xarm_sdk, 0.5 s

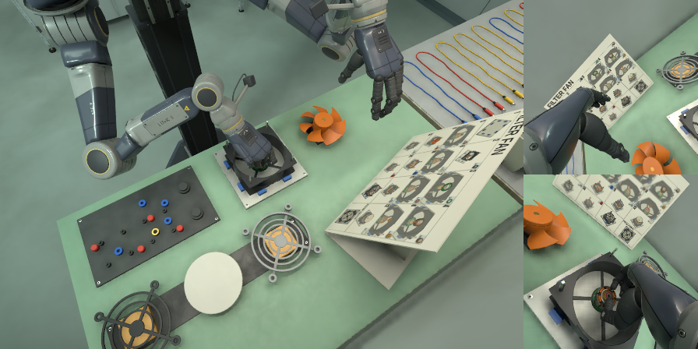R 444 41 34, -3 8 -100, 94 35 0, 10, tips 18 29 106, 18 64 108, 7 45 63, -10 42 56, -22 42 51. L 527 244 241, 0 0 -100, -100 0 0, 96, tips 15 12 123, 21 -106 124, 4 -106 125, -13 -107 122, -28 -104 102. Base. Camera 785 -153 680, -40 24 -88, 51 86 0
right.set_servo_cartesian([443.5, 41.0, 33.8, -179.9, -5.0, 110.3])
right.set_gripper_position(90)
right.move_thumb(17.9, 29.2, 105.9)
right.move_index(18.0, 63.7, 107.9)
right.move_middle(6.6, 45.0, 62.8)
right.move_ring(-10.5, 42.5, 55.9)
right.move_little(-22.1, 42.1, 51.0)
left.set_servo_cartesian([526.7, 243.8, 240.6, 179.8, -0.1, -90.0])
left.set_gripper_position(850)
left.move_thumb(15.1, 12.0, 123.1)
left.move_index(21.1, -105.7, 124.2)
left.move_middle(4.0, -106.2, 125.3)
left.move_ring(-12.5, -106.9, 121.5)
left.move_little(-28.1, -104.4, 102.2)
base.move(0.0, 0.0, 0.0)

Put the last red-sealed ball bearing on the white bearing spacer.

right.set_servo_cartesian([443.5, 34.9, 60.8, -179.8, -4.9, 111.1])
right.set_gripper_position(93)
right.move_thumb(17.9, 28.3, 106.7)
right.move_index(17.5, 65.2, 107.9)
right.move_middle(6.6, 44.0, 67.8)
right.move_ring(-10.5, 42.0, 59.4)
right.move_little(-21.6, 40.6, 53.5)
left.set_servo_cartesian([526.5, 243.8, 240.8, 179.9, 0.0, -90.0])
base.move(-0.1, 0.0, 0.0)
